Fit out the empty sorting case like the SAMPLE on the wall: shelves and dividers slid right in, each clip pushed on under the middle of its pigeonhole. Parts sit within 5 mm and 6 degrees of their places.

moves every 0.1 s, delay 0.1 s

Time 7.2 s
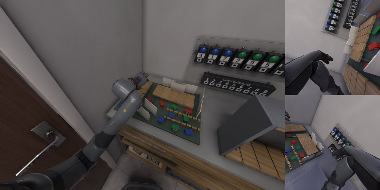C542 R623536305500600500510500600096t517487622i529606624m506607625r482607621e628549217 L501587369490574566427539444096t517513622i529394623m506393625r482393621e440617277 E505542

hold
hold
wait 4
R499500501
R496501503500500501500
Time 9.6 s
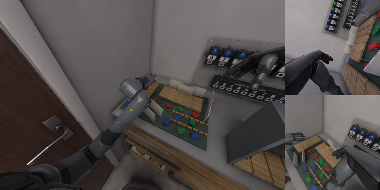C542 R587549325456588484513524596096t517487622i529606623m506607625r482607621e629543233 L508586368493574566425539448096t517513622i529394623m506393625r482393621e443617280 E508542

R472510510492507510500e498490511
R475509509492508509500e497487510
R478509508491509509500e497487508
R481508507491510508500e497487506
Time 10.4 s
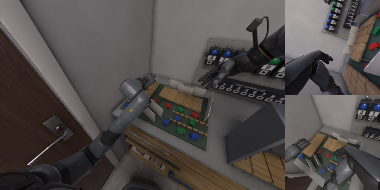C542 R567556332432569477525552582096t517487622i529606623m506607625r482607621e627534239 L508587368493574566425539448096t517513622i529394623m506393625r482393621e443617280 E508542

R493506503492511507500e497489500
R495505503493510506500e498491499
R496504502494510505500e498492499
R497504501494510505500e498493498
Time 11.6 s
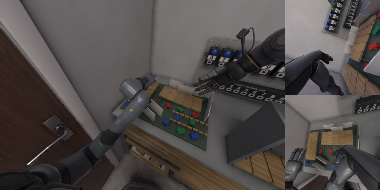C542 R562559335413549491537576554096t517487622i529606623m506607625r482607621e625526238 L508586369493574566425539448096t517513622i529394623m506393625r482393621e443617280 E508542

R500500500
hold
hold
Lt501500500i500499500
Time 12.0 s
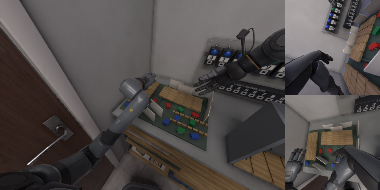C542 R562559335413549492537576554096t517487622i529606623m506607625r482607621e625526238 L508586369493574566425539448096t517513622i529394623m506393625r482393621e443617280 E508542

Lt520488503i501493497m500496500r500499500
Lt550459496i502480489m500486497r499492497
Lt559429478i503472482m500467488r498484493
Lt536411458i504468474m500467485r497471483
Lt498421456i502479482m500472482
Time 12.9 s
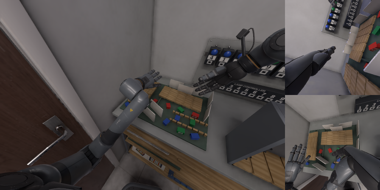C542 R562559335413549492537576554096t517487622i529606623m506607625r482607621e625526238 L508586368493574566425539448031t566402576i533358598m506349604r479362604e443617280 E508542

Lt484527513i492573527m500590505r507572511
Lt472538507i492575514m500593468r508591475
Lt466542496m500560451r505568450
Lt475528494r502528453
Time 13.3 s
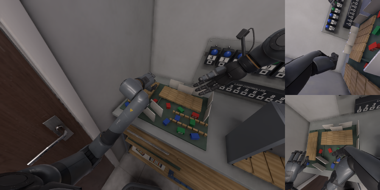C542 R562559335413549492537576554096t517487622i529606623m506607625r482607621e625526238 L508586368493574566425539448000t550425589i526424629m506436612r485432614e443617280 E508542

Lt487516495i499507498
Lt491503494i500502499m500501496
L498501500t497502498i500502499
L492505499500497497500t498502498i500504499
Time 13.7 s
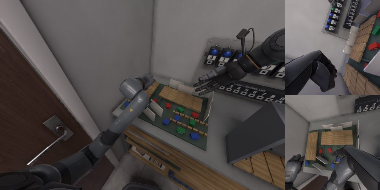C542 R562559335413549492537576554096t517487622i529606623m506607625r482607621e624526238 L508586368493574566425539448000t525454582i524449625m506456575r487460567e443617280 E508542

L484511499500493493500i499506498e486506486
L473519498500489488500i500504499e478509474
L466524498500488486500
L471521498500491489500
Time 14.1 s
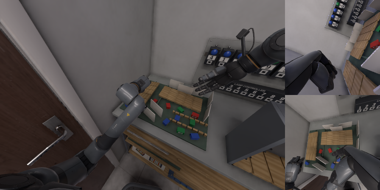C542 R562560335413548492537576554096t517487622i529606623m506607625r482607621e624526238 L501591368494575566435547440000t524456581i523453623m506456575r487460567e437620273 E508542

L481513499500495493500i500501500
L492506500
L498502500500499500500i500501500
hold
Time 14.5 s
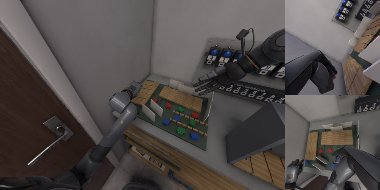C542 R562560335413549492537576554096t517487622i529606623m506607625r482607621e625526238 L492598368497576565446554435000t524456581i523453624m506456575r487460567e435623262 E508542

hold
B502500501
B511500506
B525500515
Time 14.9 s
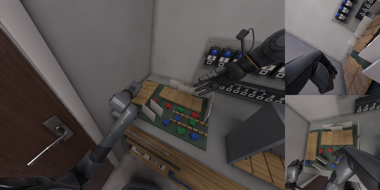C542 R562560335413549492537576554096t517487622i529606623m506607625r482607621e625526238 L492598368497576565446554435000t524456581i523453624m506456575r487460567e435623263 E508542

B535501523
R499503507 L499504506 B536501524
B526501516
L499498497 B511500505
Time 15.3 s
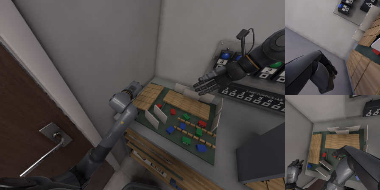C542 R562560335413548491537576553096t517487622i529606623m506607625r482607621e624526238 L492599367496576565446553434000t524456581i523453624m506456575r487460567e435623261 E508542

hold
R501496488501500500500
hold
hold
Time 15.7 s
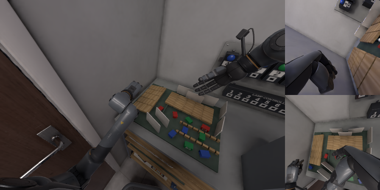C542 R562559335413549492537575554096t517487622i529606623m506607625r482607621e624526239 L492598368497576565446554435000t524456581i523453624m506456575r487460567e435623264 E508542

hold
hold
hold
R500498497
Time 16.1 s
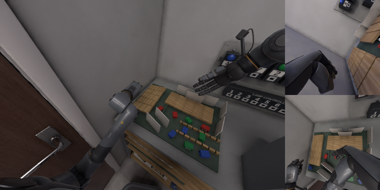C542 R562560335413548491537576553096t517487622i529606623m506607625r482607621e625526237 L492598367496576565446553435000t524456581i523453624m506456575r487460567e435623261 E508542

hold
L499503502
L498507500500499498500
L496513499501498497500
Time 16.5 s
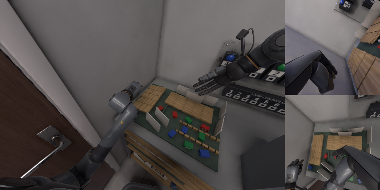C542 R562560335413549491537576554096t517487622i529606623m506607625r482607621e624526238 L492599368497576565447554435000t524456581i523453624m506456575r487460567e435623261 E508542

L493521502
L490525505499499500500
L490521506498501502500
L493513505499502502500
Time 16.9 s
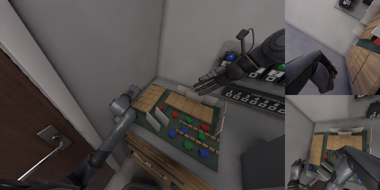C542 R562560335413549491537576554096t517487622i529606623m506607625r482607621e624526238 L489607369497576565449555434000t524456581i523453624m506456575r487460567e434624257 E508542

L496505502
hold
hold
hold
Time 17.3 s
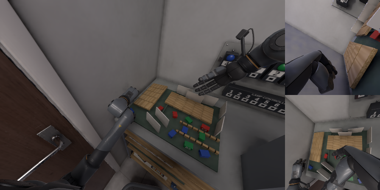C542 R562560335413549491537576554096t517487622i529606623m506607625r482607621e625526238 L487610370497576564447553434000t524456581i523453624m506456575r487460567e432624256 E508542

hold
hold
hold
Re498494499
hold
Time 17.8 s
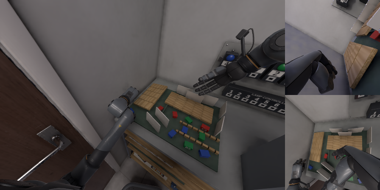C542 R562560335413549491537576554096t517487622i529606623m506607625r482607621e625526238 L487610370497576564447553434000t524456581i523453624m506456575r487460567e432624256 E508542

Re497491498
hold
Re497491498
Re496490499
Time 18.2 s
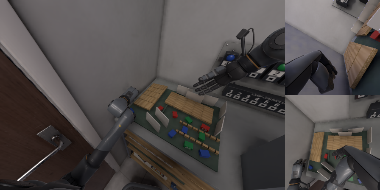C542 R562560335413549491537576554096t517487622i529606623m506607625r482607621e623523237 L487610370497576564447553434000t524456581i523453624m506456575r487460567e432624256 E508542

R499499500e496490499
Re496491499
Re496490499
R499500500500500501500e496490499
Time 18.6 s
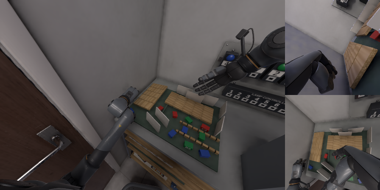C542 R562560335413549491537576554096t517487622i529606623m506607625r482607621e622518237 L487610370497576564447553434000t524456581i523453624m506456575r487460567e432624256 E508542

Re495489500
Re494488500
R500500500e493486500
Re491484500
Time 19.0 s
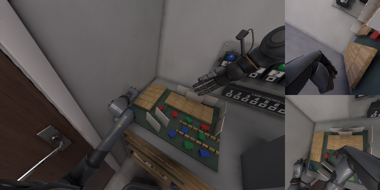C542 R562560335413548491537576554096t517487622i529606623m506607625r482607621e620514236 L487610370497576564447553434000t524456581i523453624m506456575r487460567e432624256 E508542

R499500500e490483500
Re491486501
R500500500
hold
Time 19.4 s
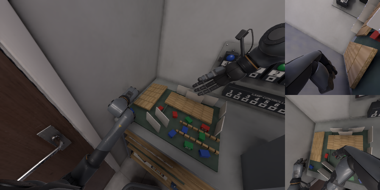C542 R562560335413548492537576554096t517487622i529606623m506607625r482607621e616507236 L487610370497576564447553434000t524456581i523453624m506456575r487460567e432624256 E508542

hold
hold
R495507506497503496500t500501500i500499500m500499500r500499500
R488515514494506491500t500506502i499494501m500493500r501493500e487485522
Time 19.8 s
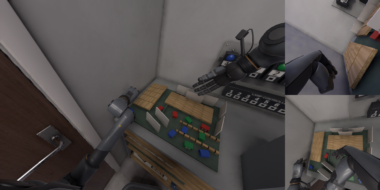C542 R561561336414550492539576552096t517488622i529606624m506607625r482607621e614505238 L487610370497576564447553434000t524456581i523453624m506456575r487460567e431624257 E508542

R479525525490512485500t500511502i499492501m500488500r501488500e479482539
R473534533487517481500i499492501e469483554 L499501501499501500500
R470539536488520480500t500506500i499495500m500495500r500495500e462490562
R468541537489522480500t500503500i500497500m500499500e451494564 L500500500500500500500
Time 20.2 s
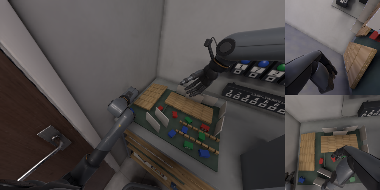C542 R553573347426567498564571531082t517498624i528597625m506596625r483595621e606499253 L487610370497577564446553434000t524456581i523453624m506456575r487460567e431624257 E508542

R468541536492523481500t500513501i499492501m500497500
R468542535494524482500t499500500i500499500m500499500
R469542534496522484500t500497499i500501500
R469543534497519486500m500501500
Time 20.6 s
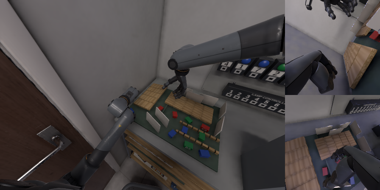C542 R540592363449585510586551498073t517504624i528592625m506594625r483595621e581499280 L487610370497577564447553434000t524456581i523453624m506456575r487460567e431624256 E508542

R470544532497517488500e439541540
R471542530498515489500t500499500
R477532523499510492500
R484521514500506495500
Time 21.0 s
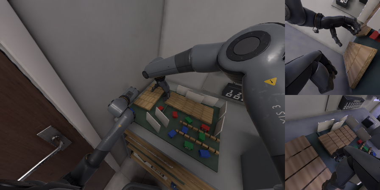C542 R528611376469594516590535475080t517498623i528594625m506595625r483595621e555517297 L487610370497577564447553434000t524456581i523453624m506456575r487460567e431624256 E508542

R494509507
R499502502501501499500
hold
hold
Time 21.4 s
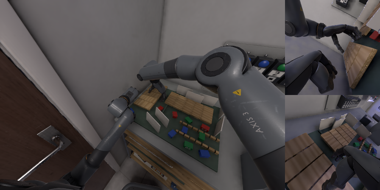C542 R525615379473595518590531471080t517498624i528594625m506595625r483595621e547527301 L487610370497577564447553434000t524456581i523453624m506456575r487460567e431624256 E508542

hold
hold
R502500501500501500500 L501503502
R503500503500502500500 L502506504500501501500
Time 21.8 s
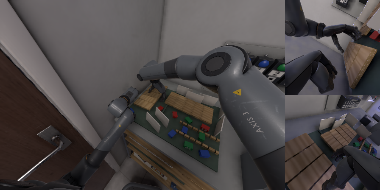C542 R525615379473595518590532471080t517498624i528594625m506595625r483595621e548527301 L487610370497577564447553434000t524456581i523453624m506456575r487460567e431624256 E508542

R502504504500502501500 L503511507501501501500
R501508505500502500500 L504515508501502501500
R501512503 L505517509501502502500
R500513501 L505516509
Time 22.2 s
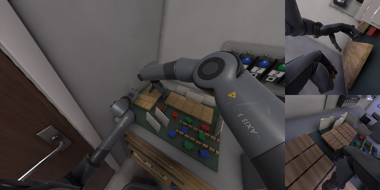C542 R526617381473595518589532468080t517498624i528595625m506595625r483595621e547530302 L488616373497576565444553436000t524456581i523453624m506456575r487460567e432624257 E508542

R500512500 L503514505501501501500
R500512500e505510501 L501512501
R499509500 L500511500
R500506500 L500510500
